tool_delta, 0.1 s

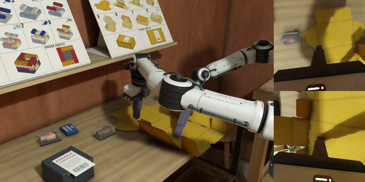R 171 601 1053, -38 83 -42, 55 56 62, 0. L 3 549 1106, -6 97 25, 68 -14 72, 0. Base. Camera 618, 0 37 93, 100 -1 0

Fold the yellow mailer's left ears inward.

R500505507499500500500 L502499502500500500501
